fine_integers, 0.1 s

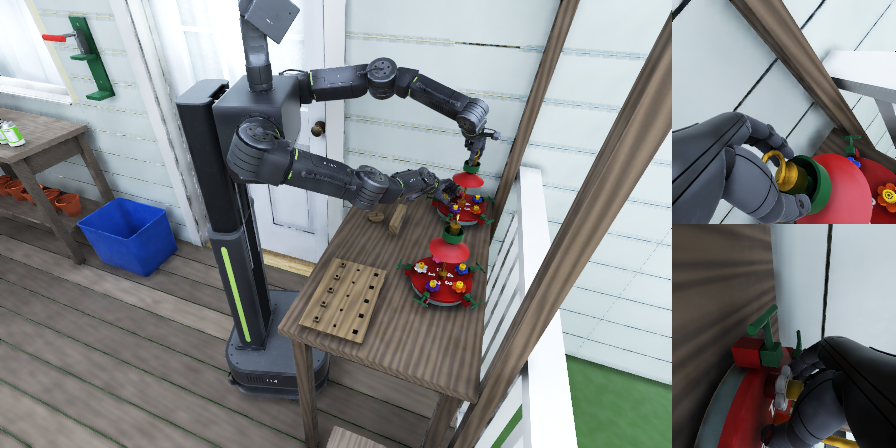R 652 153 49, 70 -12 -70, 22 97 6, 45, tips 8 13 104, 14 71 105, 3 69 105, -10 70 102, -23 71 92. L 692 140 226, 0 -1 -100, -54 -84 0, 36, tips 13 -15 105, 20 -64 105, 6 -64 106, -8 -33 55, -18 -33 48. Base. Camera 318 -921 774, -6 78 -62, 100 7 0
65240,15332,4862,2934,23300,-464,4510,828,1258,10421,1363,7108,10493,306,6946,10517,-1042,6967,10225,-2295,7108,9161,69226,13975,22623,30117,-8779,92,3610,1284,-1517,10462,2020,-6375,10549,558,-6400,10551,-823,-3341,5490,-1837,-3299,4806,0,0,0

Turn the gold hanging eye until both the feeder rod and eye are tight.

65261,15172,4170,2915,23381,-645,4550,1262,1098,10391,1746,6902,10545,327,6923,10516,-1046,6998,10224,-2270,7169,9137,69241,14058,22523,30184,-8704,5,3602,1319,-1462,10463,2019,-6379,10547,561,-6406,10548,-823,-3342,5503,-1737,-3299,5006,1,1,-1
